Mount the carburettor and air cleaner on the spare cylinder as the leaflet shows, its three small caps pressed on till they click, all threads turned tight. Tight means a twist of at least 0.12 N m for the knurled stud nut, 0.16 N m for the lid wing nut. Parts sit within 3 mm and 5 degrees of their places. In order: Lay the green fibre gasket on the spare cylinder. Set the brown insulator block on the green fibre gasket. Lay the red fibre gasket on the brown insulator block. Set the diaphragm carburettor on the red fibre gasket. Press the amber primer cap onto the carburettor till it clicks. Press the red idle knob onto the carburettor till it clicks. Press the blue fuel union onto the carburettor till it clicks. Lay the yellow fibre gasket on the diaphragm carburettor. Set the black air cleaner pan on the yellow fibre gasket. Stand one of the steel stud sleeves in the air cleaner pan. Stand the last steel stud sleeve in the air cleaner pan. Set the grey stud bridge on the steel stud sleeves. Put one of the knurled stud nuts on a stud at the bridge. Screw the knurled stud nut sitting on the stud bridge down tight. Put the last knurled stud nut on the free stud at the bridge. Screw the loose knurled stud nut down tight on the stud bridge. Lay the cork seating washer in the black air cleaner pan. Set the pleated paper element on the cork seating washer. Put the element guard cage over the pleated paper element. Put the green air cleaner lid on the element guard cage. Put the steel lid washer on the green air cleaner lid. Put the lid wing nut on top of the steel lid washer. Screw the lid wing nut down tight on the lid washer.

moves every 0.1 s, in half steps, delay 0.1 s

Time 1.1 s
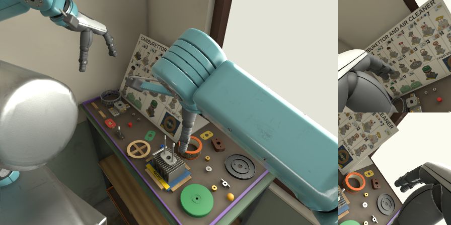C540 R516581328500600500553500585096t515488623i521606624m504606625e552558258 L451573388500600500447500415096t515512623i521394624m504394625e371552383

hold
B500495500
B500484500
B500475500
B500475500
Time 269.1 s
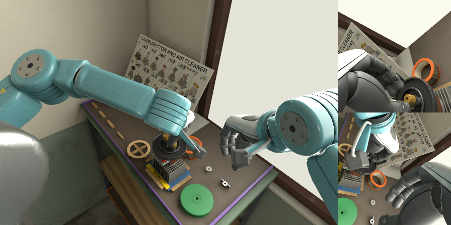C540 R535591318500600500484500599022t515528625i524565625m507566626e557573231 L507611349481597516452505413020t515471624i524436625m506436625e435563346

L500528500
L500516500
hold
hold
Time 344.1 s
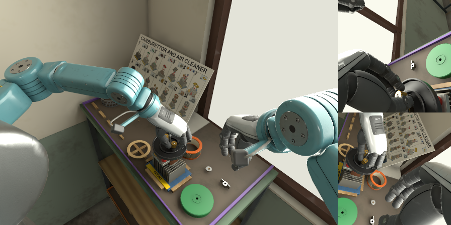C540 R535591318500600500484500599022t515528625i524565625m507566626e557572231 L506617350512597522404506527013t524467624i523438626m506440625e411580370

Lt499502500
L500500500500486502500
L502500498500450502500t499500500
L503500495500418500500
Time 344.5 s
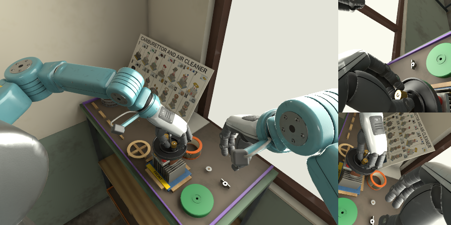C540 R535591318500600500484500599022t515528625i524565625m507566626e557572231 L506617350510597523403505523017t524470624i523437626m506439625e411579370

L506500497500398500500t497499500m500499500
L506500499500386500500t495499501m500498501
L506498499502380500500t494500501
L504498499502382500500t494500501i501502500m500501501
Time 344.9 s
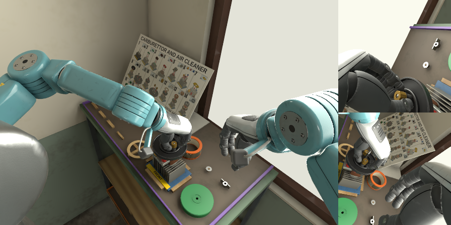C540 R535591318500600500484500599022t515528625i524565625m507566626e557572231 L506617350493597523411504454017t521470624i523437626m506438625e423571361

L502498498502420500500t497495500i501506500m500505500
L500500498502468500500t498494500
Lt500494499i500505499m500501499
Lt500494498i499503499m500502499
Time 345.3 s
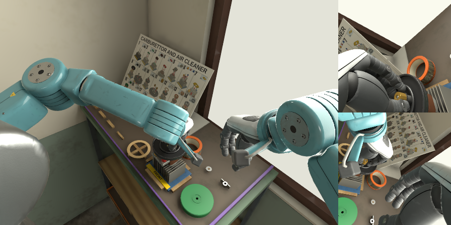C540 R535591318500600500484500599022t515528625i524565625m507566626e557572231 L507616349482597516452505413011t515467625i524442626m506441626e436570349

Lt500492497i499503498m500503498
L500500500500502500500t500490497i499505498m500506498
L498500502500540500500t500490497i499506498e470490527
L498500500500588500500t501489496m500505498
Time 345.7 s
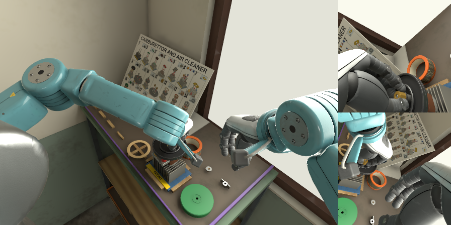C540 R535591318500600500484500599022t515528625i524565625m507566626e557572231 L507617349482597516451506413008t516465624i524442625m506442625e436570349

L494500501498614500500t500487496
L494502503498620500500t498486496i498507498m500505498
L497500505500612500500t497486496e419540561
L499500504500604500500t496486495i498509497e441530540
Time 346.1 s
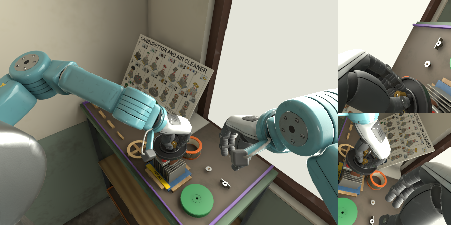C540 R535591318500600500484500599022t515528625i524565625m507566626e557572230 L506617349497597524405505469006t519464624i524442625m506444624e419573364

L501500504500584498500t495485494i498511496
L503500504500546498500t492484494
L502502502500516498500t494483494m500505497
Lt493482493
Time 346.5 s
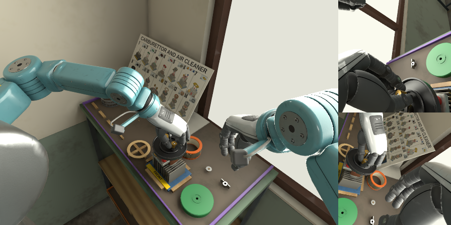C540 R535591318500600500484500599022t515528625i524565625m507566626e557572231 L506616350511597522403505526005t524463624i524440626m506446624e411579370

hold
Lt496484494i498511496m500503498
Lt494491497i499506497m500499499
Lt493502500i499500499m500493501
Lt492507501i500497500m500490502
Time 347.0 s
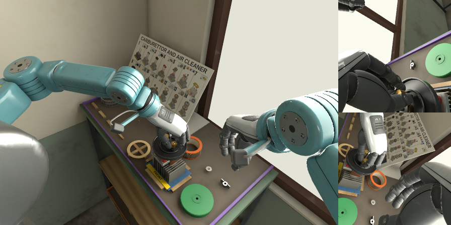C540 R535591318500600500484500599022t515528625i524565625m507566626e557572231 L506617350511597522404505527005t525463624i524440626m506446623e410579370

L504500499t491508501i500497500m501490502
Lt489507501i500497500
Lt489504500m500498500
Lt489502499
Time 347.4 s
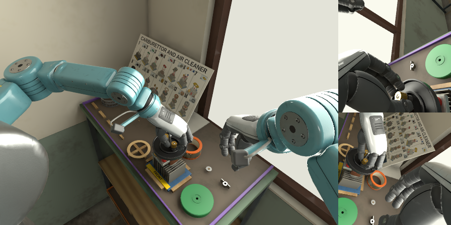C540 R535591317500600500484500599022t515528625i524565625m507566626e557572231 L506616349511597522404505527020t519472625i524437626m507436625e411579370

L501502504500486500500t490500499m500501500
L503502504500448500500t490499499
L505500503500416502500t491498499
L506500499500398500500t495496499
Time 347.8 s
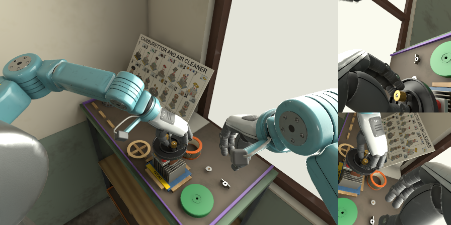C540 R535591318500600500484500599022t515528625i524565625m507566626e557572231 L506617350505597523400505502022t511473624i524436626m507437625e412577369

L506500497502388500500t501497500
L506498499502382500500t506498501
L506498499502382500500i500502500m500502500
L502500500502420500500t505495500i500506500m500505500
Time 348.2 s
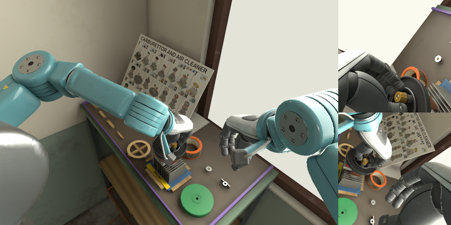C540 R535591318500600500484500599022t515528625i524565625m507566626e557572231 L507617349486597519432505427018t512470624i524436626m507437625e428569357

L500500498502468502500t502494500m500505500
Lt501494500i500506500m500505500
L500500498500500500500t501494498i500502499m500502499
L500502500t501492497i499503498m500503498
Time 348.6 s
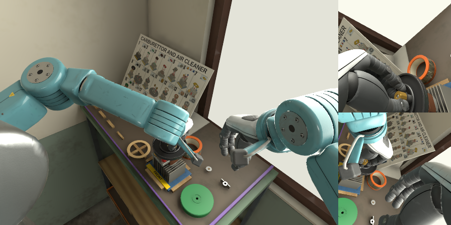C540 R535591318500600500484500599022t515528625i524565625m507566626e557572231 L507616349481597516452505412010t515466625i524442626m507442626e436569349

L500502500500504500500t501488497i499507498m499506498
L498500500500540500500t501488497m499507498e470494529
L498500500500588500500t501487496i499507498
L494502501498614500500t501486495
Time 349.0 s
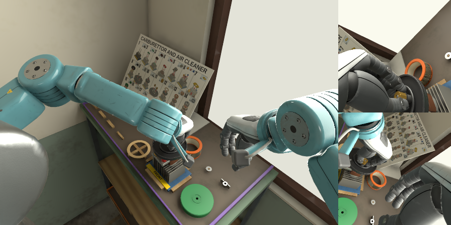C540 R535591317500600500484500599022t515528625i524565625m507566626e557572231 L507616349485597520435505424007t516465625i524443626m506444625e433569351

L494502503498620500500t499485495i498508497e407528576
L498502502500612500500t497485495i498510497m500505497
L499500504500604500500t496484494i498510496m500505497
L501500504500584498500t495484494i498511496
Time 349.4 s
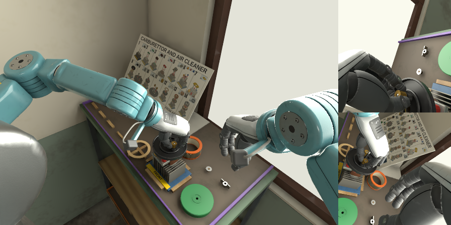C540 R535591318500600500484500599022t515528625i524565625m507566626e557572231 L506617349504597525400504498005t520464624i524442626m506446624e415574366

L503500504499546496500t492485495m500503499
Lt494485495i497510497m500503498
Lt493486495
L504502501t493488496i497509497m501502498
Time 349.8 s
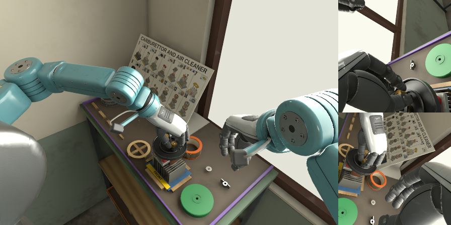C540 R535591318500600500484500599022t515528625i524565625m507566626e557572231 L506616350511597522404505526004t524464624i525441626m505448624e411580370

Lt495489497i498509497m500501499
Lt494495498i499505498m501497500
Lt492502500i499499499m501492501
Lt492506500i499496499m501489501
Lt491507500m501490501
Lt490505500m500494501
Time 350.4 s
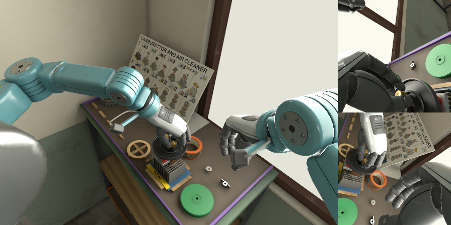C540 R535591318500600500484500599022t515528625i524565625m507566626e557572231 L506616349511597521404505527011t523466624i524439626m506441625e411580370

Lt490503499m500498500
Lt490501499m500501500
L503502504500486500500t491499499m500501500
L503500504500450502500t491498500e518478487
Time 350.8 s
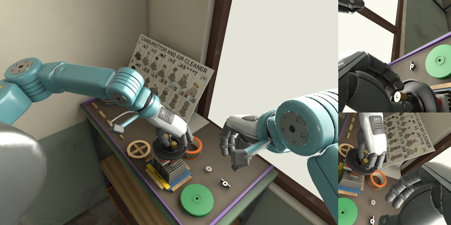C540 R535591317500600500484500599022t515528625i524565625m507566626e557572231 L506617349512597522404506527021t518472624i523437625m506436625e411580370

L503500504500418502500t491498500
L506500499502398500500t494497500
L506500497502386500500t501498500
L506500499502380500500t505499500
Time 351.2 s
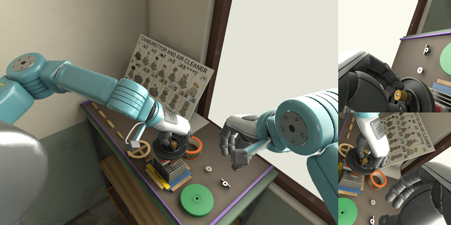C540 R535591318500600500484500599022t515528625i524565625m507566626e557572231 L506617350498597524404504474019t509471624i523437625m506436625e418574365

L506500501502382500500t506497500i500501500m500502500e594482414
L504500499502420500500t504494500i500505500m500505500
L499498496502468500500m500505500
Lt501501500i500505500m500505500
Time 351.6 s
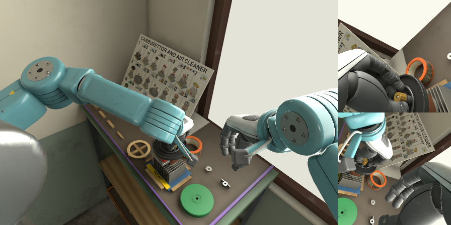C540 R535591318500600500484500599022t515528625i524565625m507566626e557571230 L507617349482597516449505414015t514468624i523438625m506438625e435570350

Lt501497499i500501499m500502499
Lt502483494i499507497m499507496
Lt504471489i498512495m499512494
Lt504469486i498514494m499513493
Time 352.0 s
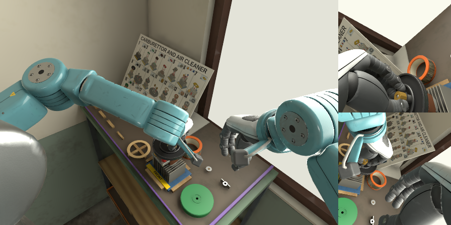C540 R535591318500600500484500599022t515528625i524565625m507566626e557571230 L507617349482597516452505413009t515465624i523442625m506442625e436570349

L500500502500502500500t503477490i498511496m499510495
L500500502500540500500t503475489i497512495m499512494
L498500502500588500500t503473488i497513495m499513494
L496500503498614500500t503472487e409512579
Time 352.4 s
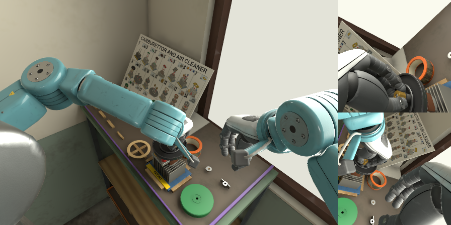C540 R535591317500600500484500599022t515528625i524565625m507566626e557571230 L506617349483597518442505419005t515463624i524443624m505443624e434570352

L496500503500620500500t500473488m500510495
L498500502500614500500t497476489m501507496
L501500504500604500500t493480491i497513495m501505497e440538542
L503500504500584498500t491482492m501503497
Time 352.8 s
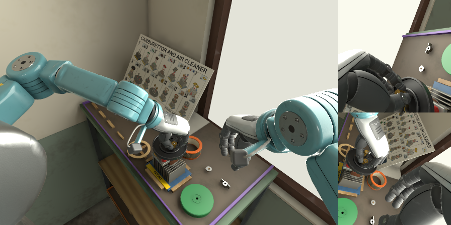C540 R535591318500600500484500599022t515528625i524565625m507566626e557572231 L506617349501597525401504489002t523461623i525441625m505447623e415576367

L504500499500546498500t489483493m500502499
L504500499500516498500t493483493i497511496m500503498
Lt492484494m500502498
Li498510496
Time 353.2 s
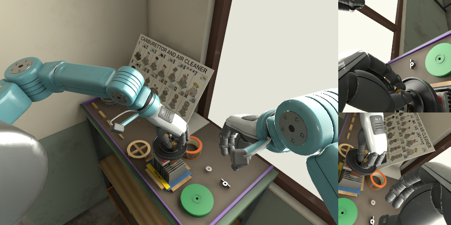C540 R535591318500600500484500599022t515528625i524565625m507566626e557572231 L506616350510597522404505526002t526461623i524440626m506449623e411580370

Lt493486495m500501499
Lt492494498i499506498m500496500
Lt492505501i499499500m501490502
Lt492510502i499496500m501487503
Lt490510502i500496500m501488503
Lt489508500
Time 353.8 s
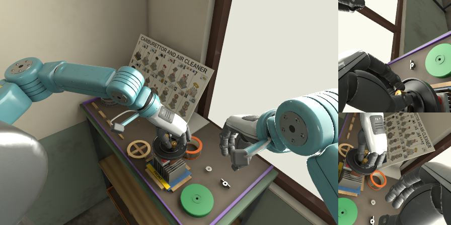C540 R535591318500600500484500599022t515528625i524565625m507566626e557572231 L506616349511597521404505527011t523465624i523438625m506441624e411580370

Lt490505500m500498500
Lt491502499m500501499
L503492504t492500499
L503466504t493498499m500501500
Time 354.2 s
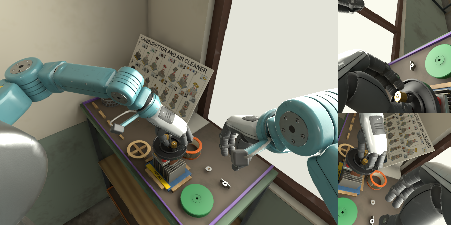C540 R535591317500600500484500599022t515528625i524565625m507566626e557572231 L506616349511597522404505527025t516475625i524435625m506435626e411580370

L500442502t496497499
L500428500t500496499e502460488
L493434507498498500500t501495500
L476456526492494503500t502496500
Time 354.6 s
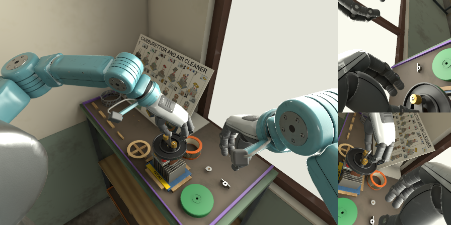C540 R535591318500600500484500599022t515528625i524565625m507566626e557572231 L506606350511597522404505527024t511474624i524435626m506436625e411575368

L455486550488490504500t503504501i500495500m500494500
L436518567488488502500t503511500i500489500m500489500
L425542575490490504500t502516500i500484500m500484500
L425554577490490504500t501518500i500483500m500483500e419536525
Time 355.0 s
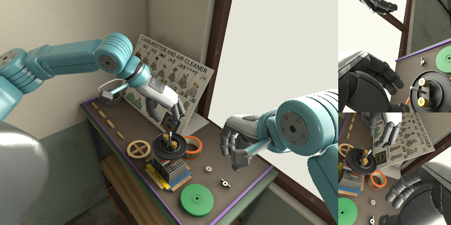C540 R535591318500600500484500599022t515528625i524565625m507566626e557572231 L497602359509598516402505520029t514475625i524431626m506431626e402576372

L432566569489488506500t501519500i500482500m500482500
L441580560489486506500t500519500i500482500m500482500
L453594550487486506500t500515500i500487500m500486500
L467602538489488506500i500493500
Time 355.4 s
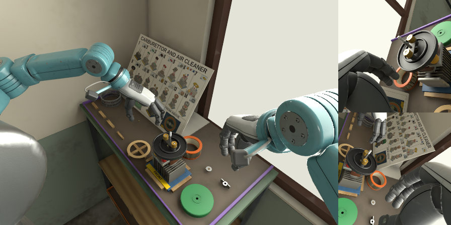C540 R535591318500600500484500599022t515528625i524565625m507566626e557572231 L482616373505600508401504511074t515497625i524408626m507409626e386585376

L481596521491490506500
L491578509493490505500e490530502
L497554505e496516501
L498526502498498500500
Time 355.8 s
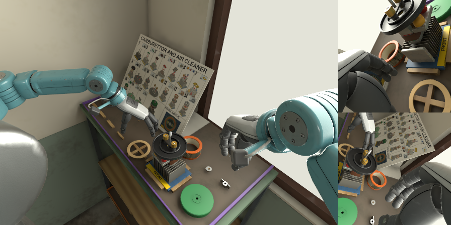C540 R535591318500600500484500599022t515528625i524565625m507566626e557572231 L477636378500600501400500503090t515506625i524401626m507401626e382595377

hold
L500500500
hold
hold
L500526486
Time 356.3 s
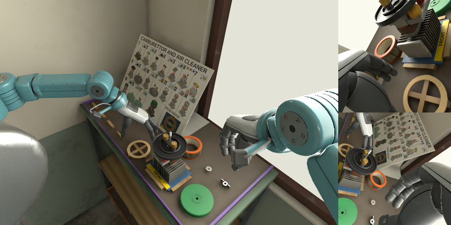C540 R535591318500600500484500599022t515528625i524565625m507566626e557572231 L477640379500600500400500502090t515506625i524401626m507401626e381596377

L500550472
L500554474
L499542484
L499524492
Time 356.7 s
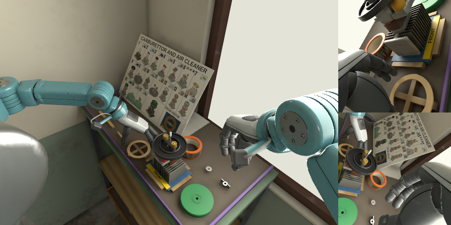C540 R535591318500600500484500599022t515528625i524565625m507566626e557572231 L477648375500600500400500502090t515506625i524401626m507401626e381600377

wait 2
Lt500498500i500501500m500502500
L502500500t500496500i500503500m500504500
hold
L500500500t500497500i500503500m500504500
Lt500497500i500503500m500504500
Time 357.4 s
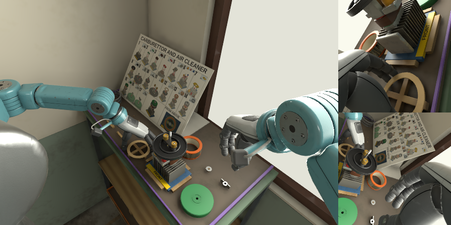C540 R535591318500600500484500599022t515528625i524565625m507566626e557572231 L477651374500600500400500502082t515502625i524405626m506405626e381601377

Lt500497500m500504500
Lt500497500i500502500m500504500
Lt500501500i500498500m500500499
Lt500497501i500499500m500501500
Lt500492501i500502500m500503500
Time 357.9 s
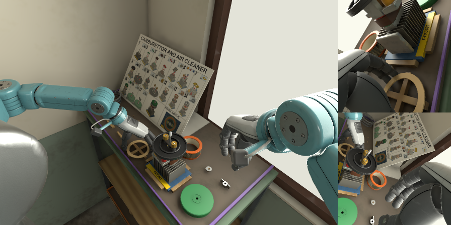C540 R535591318500600500484500599022t515528625i524565625m507566626e557572231 L477651374500600500400500502079t515501625i524406626m506407626e381601377

hold
Lm500504500
hold
hold
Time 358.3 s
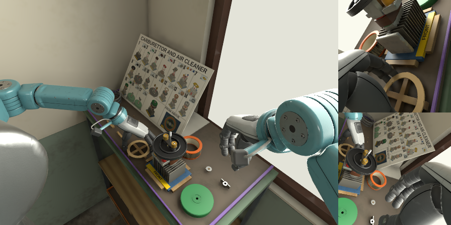C540 R535591318500600500484500599022t515528625i524565625m507566626e557572231 L477651374500600500400500502078t515499625i524406626m506407625e381601377

Lm500505499
hold
hold
L500500502
hold
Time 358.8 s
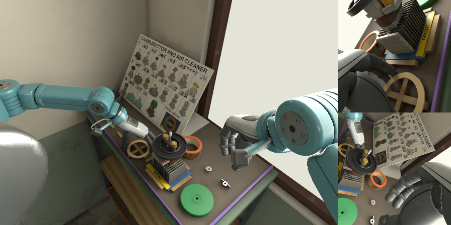C540 R535591318500600500484500599022t515528625i524565625m507566626e557572231 L477651374500600500400500502078t515499625i524406626m506407625e381601377

hold
hold
Rt500495500i500505500m500505500 L500476500
Rt500490500i500511500m500510500 L500446500500498500500
Rt500485500i500515500m500515500 L500422500500496500500e502456502
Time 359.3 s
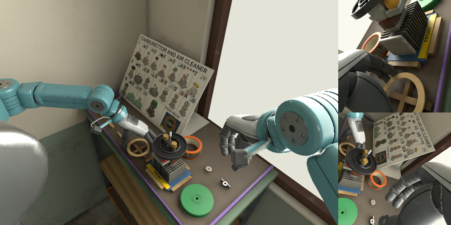C540 R535591318500600500484500599027t515526625i524567625m507568626e557572231 L477647374500600500400500502078t515499625i524406626m506407625e381600377

Rt500483500i500517500m500517500 L500406498500496500500
Rt500482500i500518500m500518500 L502394498500494502500
Rt500481499i500517500m500518499 L505388495500494500500
Rt500484499i500512500m500515499 L513388490500494500500
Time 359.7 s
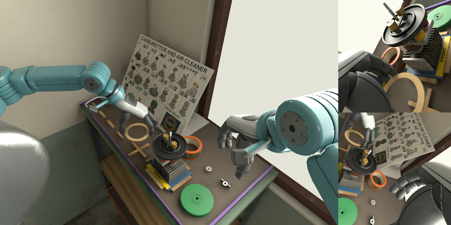C540 R535591318500600500484500599068t515506625i524589626m507589626e557572231 L477626373500600500400500498078t515499625i524406626m506407625e382591377

Ri500509500 L523394482500494500500e535436488
L543410467500492500500
L563434452500490500500
L577472439500490500500
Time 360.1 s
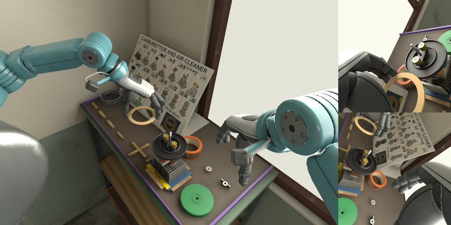C540 R535591318500600500484500599093t515493624i524601626m507600625e557572231 L484605368500600500400500492078t515499625i524406626m506407625e389578375

L583508436500492500500
L574538444500492500500
L556556455500494498500e552508486
L532558473500496498500
